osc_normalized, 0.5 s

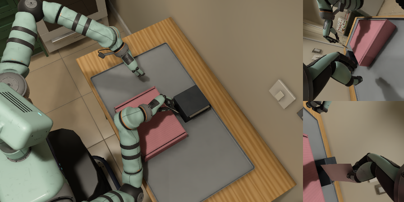R 538 -24 179, 59 -27 -76, 79 39 47, 0, tips 13 33 104, 17 40 105, 4 42 105. L 524 204 126, 40 -4 -92, -9 99 -8, 26, tips 13 -20 104, 17 -58 105, 4 -58 105. Base. Camera 247 -360 1192, 22 35 -91, 87 -50 1

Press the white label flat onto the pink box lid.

[-0.269, 0.139, -0.070, 0.007, -0.003, -0.513, 1.00, 0.000, 0.000, 0.000, 0.000, 0.000, 0.000, 0.000, 0.000, 0.000, 0.000, 0.000, 0.000, 0.000, 0.000, 0.000, 0.35, 0.000, 0.000, 0.000, 0.000, 0.000, 0.000, 0.000, 0.000, 0.000, 0.000, 0.000, 0.000]
